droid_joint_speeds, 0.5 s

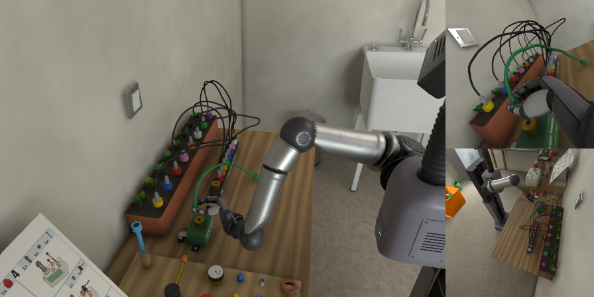R joints 113 -10 25 94 51 89 57, 607 -66 115, 99 4 -11, 5 -100 4, 11, tips 15 26 105, 20 49 106, 5 50 106, -8 36 46. Torso joints 732. Base. Camera 327 625 808, 22 -80 -56, -97 -23 -5

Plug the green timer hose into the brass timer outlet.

[-0.01, -0.01, -0.01, -0.01, 0.00, 0.00, -0.02, 1.00, 0.001, 0.005, -0.004, 0.000, -0.004, -0.001, 0.000, -0.003, -0.002, 0.000, 0.000, 0.000, 0.000, 0.000, 0.000, 0.000]
